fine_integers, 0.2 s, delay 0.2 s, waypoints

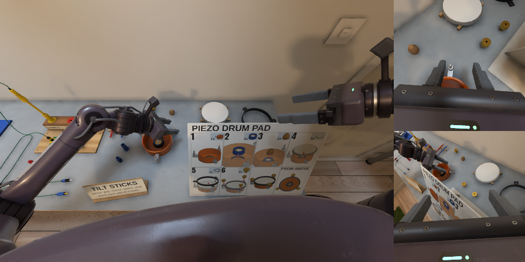R 337 -277 1136, 49 61 -62, 63 -74 -24, 110. L 486 41 902, 32 -60 -73, -88 -48 0, 50. Base. Camera 122 -10 1426, 53 -8 -85, -14 -99 0
33747,-27737,113650,-23496,-7154,-9764,11000,48580,4085,90204,22497,-13370,8841,5033,0,0,0

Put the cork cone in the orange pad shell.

33549,-27708,113650,-23483,-7169,-9788,11000,48382,4113,90204,22512,-13382,8842,5033,375,-1176,-382
